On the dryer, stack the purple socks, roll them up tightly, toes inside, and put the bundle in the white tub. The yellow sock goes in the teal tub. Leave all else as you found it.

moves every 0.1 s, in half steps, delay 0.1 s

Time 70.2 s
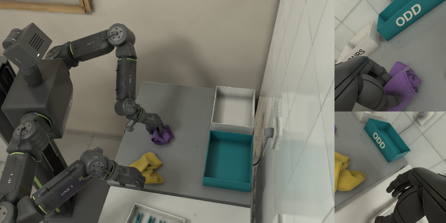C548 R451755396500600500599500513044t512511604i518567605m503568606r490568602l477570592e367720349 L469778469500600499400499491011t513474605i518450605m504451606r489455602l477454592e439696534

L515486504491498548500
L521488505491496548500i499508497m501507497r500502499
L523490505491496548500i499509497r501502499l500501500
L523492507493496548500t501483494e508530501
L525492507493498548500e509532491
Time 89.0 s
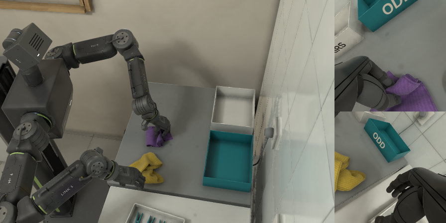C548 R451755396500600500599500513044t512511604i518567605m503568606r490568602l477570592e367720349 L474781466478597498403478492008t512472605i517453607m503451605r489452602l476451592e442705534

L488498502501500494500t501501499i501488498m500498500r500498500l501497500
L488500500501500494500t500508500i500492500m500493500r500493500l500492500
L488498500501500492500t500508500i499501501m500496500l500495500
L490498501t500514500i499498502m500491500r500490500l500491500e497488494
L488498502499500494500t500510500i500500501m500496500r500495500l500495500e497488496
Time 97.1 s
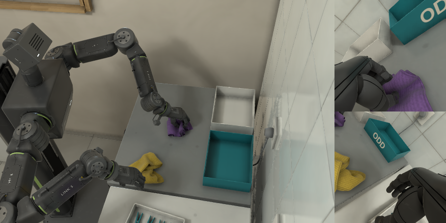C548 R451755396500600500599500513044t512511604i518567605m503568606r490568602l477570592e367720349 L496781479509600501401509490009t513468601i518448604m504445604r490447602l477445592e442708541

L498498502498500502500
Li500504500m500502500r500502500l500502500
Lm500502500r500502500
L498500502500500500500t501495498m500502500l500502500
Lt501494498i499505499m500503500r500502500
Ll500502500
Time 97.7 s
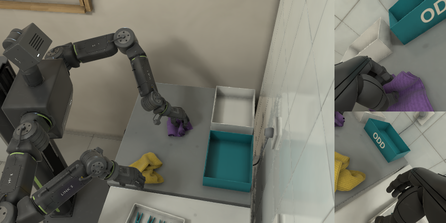C548 R451755396500600500599500513044t512511604i518567605m503568606r490568602l477570592e367720349 L496781479508600501401509490006t513467602i517450605m503448604r490451603l477450592e442708541

Lr500502500
L498496502500500502500t501492498i500506498m500503499
L498490502499500508500r500502500l500501500
L498480502499500518500e498486498
L496470503496502531500l500502500e496484503
L494468503497504533500t501491497i500507498m500503500r500501499e498486500
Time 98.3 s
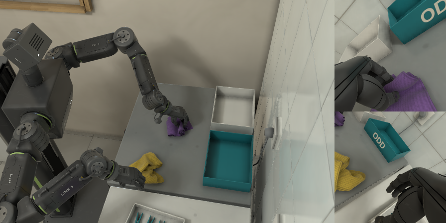C548 R451755396500600500599500513044t512511604i518567605m503568606r490568602l477570592e367720349 L496780479502600501400502490005t514467603i518450605m503449604r489453603l476451592e442707541

hold
Lr500501500
L498496502499500504500i499507498m500503499r500502500l500501500
Lt500490497i499508498
Lt500490496
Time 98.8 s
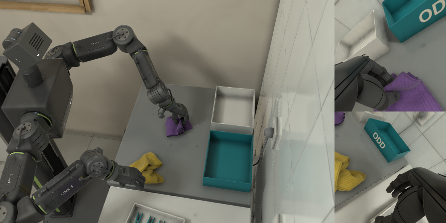C548 R451755396500600500599500513044t512511604i518567605m503568606r490568602l477570592e367720349 L495776479489599499401489492005t514467603i518450605m503450605r489454602l476453592e441705541

Lt500489496m500503499
Lm500504499r500501500l501501500
hold
L498504500500500498500i500508497
L498518500501498496500t501488496r500501500l500501500
L498526502501498494500i499509497
L498528502501498492500
L500520502t500489496i499508498
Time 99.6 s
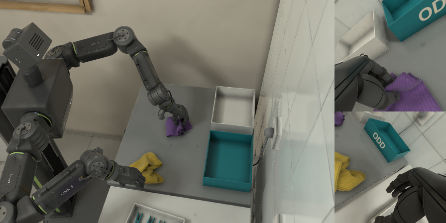C548 R451755396500600500599500513044t512511604i518567605m503568606r490568602l477570592e367720349 L495779479491600500401491491004t514467604i518451605m503451605r489456602l477455592e441707541

L502512502499498494500t500495498i500505498m501501499r500497500l500497500
L502504502499498494500t499504500i500499499m500497500r500492500l500493500
L504502501501500494500t499507501i500497500m500496500
L504500501501500494500t499508501i500495500m500495500r500492500l499492500
L504500501501500494500t499509501i500494500m500495500r500494500l500493500
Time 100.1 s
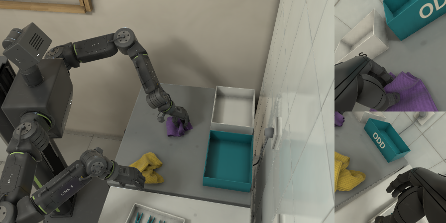C548 R451755396500600500599500513044t512511604i518567605m503568606r490568602l477570592e367720349 L496781479495600500401495490009t513470604i517449605m503449605r489450602l477449592e442708540

L505500503499500494500t500509500i500495500m500495500r500494500l500493500
L502500502499500494500t500510500i500496500m500496500r500495500l501495500
L500496502501500490500t500508500
L498492502502500486500t500506500
L496488503503500481500t500503500e497486496
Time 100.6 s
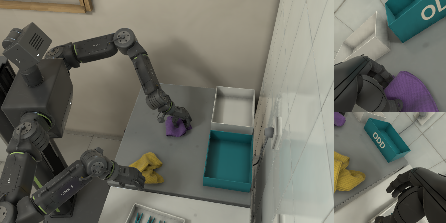C548 R451755396500600500599500513044t512511604i518567605m503568606r490568602l477570592e367720349 L497781479501600500401501490028t512482604i517442605m503442605r489442602l477440592e442708540

L494484503503500479500t501495500i500502500m500501500r500505500l500504500
L494486501501500482500t501488498i500505499m500502499r500506500l500505500
L496490501500500488500t501482496i500508498m500504499
Ll500503500
Lt501493499r500502500l500502500
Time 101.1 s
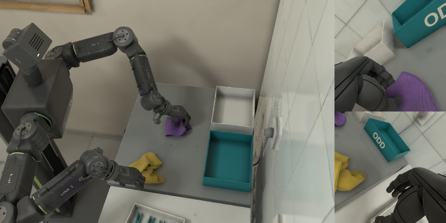C548 R451755396500600500599500513044t512511604i518567605m503568606r490568602l477570592e367720349 L497779479513599502401513490012t513470602i517448604m503445604r489447602l477445592e441706540

Lt500501501i500500501r500502500l500502500
Lt500504502i500499501m500500501r500502500l500502500
Lt500504502r500502500l500502500
Lt500504501r500502500l500502500
Lt500503501m500501500r500502500l500502500
Lr500502500l500502500
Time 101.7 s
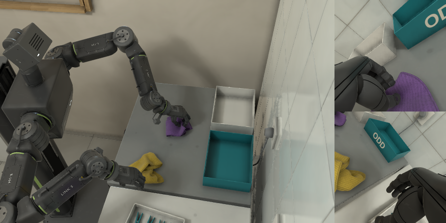C548 R451755396500600500599500513044t512511604i518567605m503568606r490568602l477570592e367720349 L497779479513599502401513490013t513473604i518448605m503446605r489451602l477449592e441706540

hold
Lt500502500
hold
Li500499501
Lt500501501
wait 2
Li500501500r500501500l500501500
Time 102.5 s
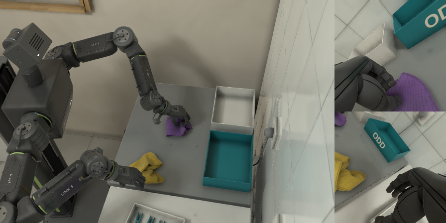C548 R451755396500600500599500513044t512511604i518567605m503568606r490568602l477570592e367720349 L497779479513599502401513490015t513475605i518448606m503447605r489452602l477451592e441706540

Lt500499500m500501501
L496498501500500498500r501500500l500500501
L496498501499500496500m500500501r500495500l500495500
L496500501501500494500m500501500
L496500503501500492500i500501500m500502500r500498500l500498500
Lt500498499i500502499m500502499r500504500l500503500
L496500503501500494500t500492498i500505499m500503499r500506500l500506500
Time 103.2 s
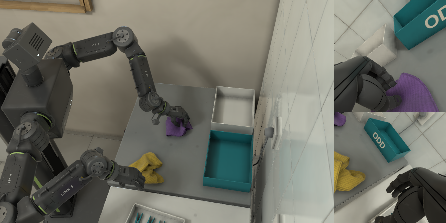C548 R451755396500600500599500513044t512511604i518567605m503568606r490568602l477570592e367720349 L497779479517599502402517490013t513473604i518449605m503449606r490449602l477448592e441706540

L496500503501500494500t501487496i500507498m500503498
L496500501501500494500t501486496i500507498m500503499
L496498501499500496500m500503499
L496496503498500502500r500501500l500501500
L494490503498500512500t501490496i499506498m500503499r500502500
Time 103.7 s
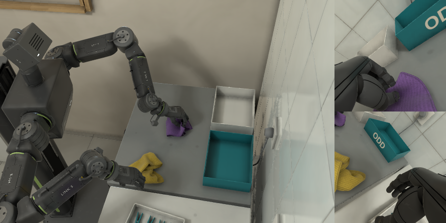C548 R451755396500600500599500513044t512511604i518567605m503568606r490568602l477570592e367720349 L497779479520598502402520490003t513467603i518452605m503451605r490454602l477453592e441706540

L492482503497502525500i499507498l500501500
L490474503497502535500l500501500
L488470504496502541500m501503499e495480505
L490474503495502535500
L494482501497502523500t501489496r500501500l500501500
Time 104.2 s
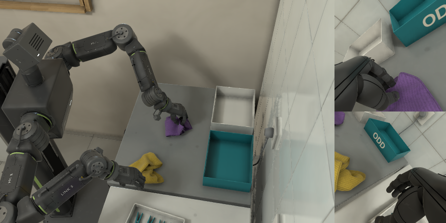C548 R451755396500600500599500513044t512511604i518567605m503568606r490568602l477570592e367720349 L495775479500600500400500491003t513467603i517452605m503451604r490456602l477454592e441704542

Lm500503499
hold
Li500507497
Lm500503499
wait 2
L478486503499504494500
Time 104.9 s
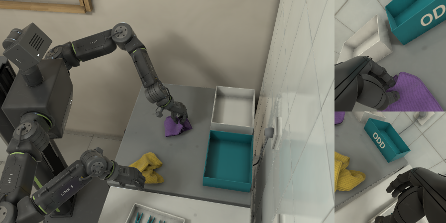C548 R451755396500600500599500513044t512511604i518567605m503568606r490568602l477570592e367720349 L494774479493600500401493492003t513467603i518452605m504452605r490456602l476455592e440703542

L458474504500510488500
L440466505501512480500
L432468506500514474500
L430476504500512470500
L428484504499512468500e487476520
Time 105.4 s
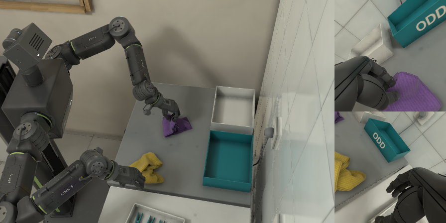C548 R451755396500600500599500513044t512511604i518567605m503568606r490568602l477570592e367720349 L485769480505600500400505498003t513467603i518452605m503452605r490456602l476455592e438698546

L428492504499512468500e491484509
L426500505499512468500e495488505
L426506505498512470500e497488492
L426512505498512472500e499484478
L428518506499510478500e501480465
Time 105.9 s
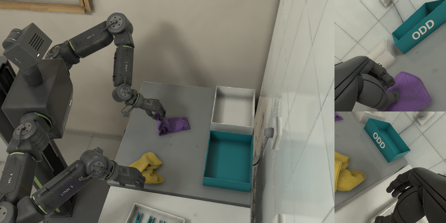C548 R451755396500600500599500513044t512511604i518567605m503568606r490568602l477570592e367721349 L472768480528596498404528507003t513466603i518452605m503452605r490456602l476455592e436694549

L432524506500510484500e502482457
L434530505499510490500e504490457
L438534505499510494500e502486445
L442536504500508498500e498478432
L446538504500506500500e494472414
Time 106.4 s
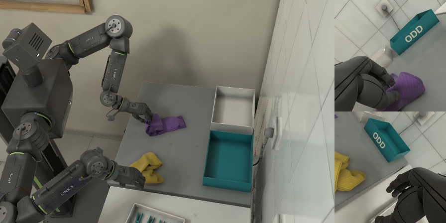C548 R451755396500600500599500513044t512511604i518567605m503568606r490568602l477570592e367720349 L458774481537593495408538513002t514466603i518452605m503452605r490456602l476455592e437691541

L452540505500506502500e489474407
L460536504e487478407
L472526504e488486431
hold
hold
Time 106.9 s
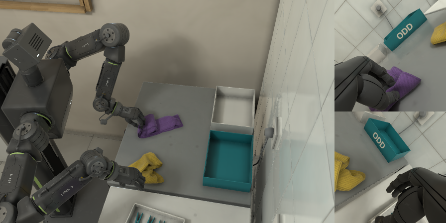C548 R451755396500600500599500513044t512511604i518567605m503568606r490568602l477570592e367720349 L450781481537593493409537516002t514466603i518452605m503452605r490456602l476455592e435687523

hold
hold
hold
L498498502500502502500e501500510
L498498502501502506500e503502522
L498500502501500508500t500493497i500505498m500502499r500499500l500498500e506504529
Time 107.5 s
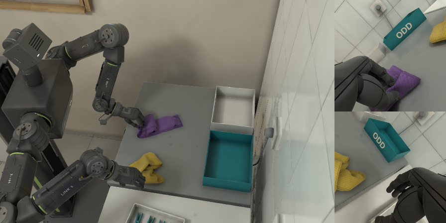C548 R451755396500600500599500513044t512511604i518567605m503568606r490568602l477570592e367720349 L450781481536593494408537516002t514466603i518452605m503452605r490456602l476455592e434686522

L500500502501500510500t499501500i500500499m500499500r500494500l500494500e507506533
L500500502501500510500t499507501i500496500m500495500r500493499l500493500e505506534
L500498500501500510500t499507502i500496501m500496501r500492500l500493500e505504534
L500494502502500512500t499511501i500492501m500493500r500492500l500493500e501500536
L502488502502500516500t500505500i500496500m500497500r500495500e495496539
